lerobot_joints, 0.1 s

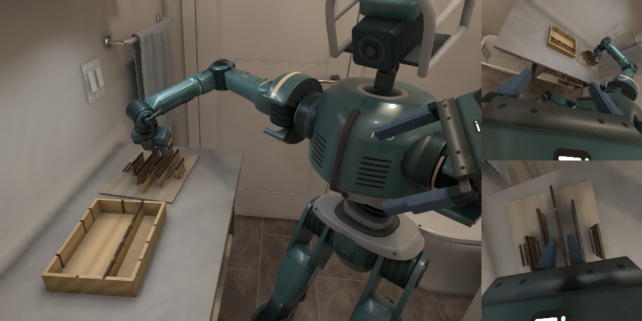R joints 82 102 -95 101 -108 101 142, 215 -622 940, -40 -29 -87, -60 80 1, 21. L joints 74 57 -15 126 -61 89 38, 314 156 1276, 27 -76 -59, -72 -57 41, 110. Torso joints 407. Base. Camera 725 300 1502, -60 -62 -50, -73 68 3
{"right_j1.pos": 82.3, "right_j2.pos": 102.0, "right_j3.pos": -94.8, "right_j4.pos": 100.8, "right_j5.pos": -108.3, "right_j6.pos": 101.3, "right_j7.pos": 142.0, "right_grip.pos": 19, "left_j1.pos": 74.1, "left_j2.pos": 56.5, "left_j3.pos": -14.9, "left_j4.pos": 126.1, "left_j5.pos": -60.6, "left_j6.pos": 89.1, "left_j7.pos": 38.1, "left_grip.pos": 100, "t1.pos": 406.9, "forward.pos": 0.0, "left.pos": 0.0, "turn_left.pos": 0.0}

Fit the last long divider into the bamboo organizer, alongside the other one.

{"right_j1.pos": 80.9, "right_j2.pos": 101.2, "right_j3.pos": -96.5, "right_j4.pos": 100.2, "right_j5.pos": -108.5, "right_j6.pos": 97.9, "right_j7.pos": 142.8, "right_grip.pos": 19, "left_j1.pos": 74.1, "left_j2.pos": 56.5, "left_j3.pos": -14.8, "left_j4.pos": 126.1, "left_j5.pos": -60.6, "left_j6.pos": 89.1, "left_j7.pos": 38.2, "left_grip.pos": 100, "t1.pos": 406.9, "forward.pos": -0.1, "left.pos": 0.2, "turn_left.pos": 0.0}
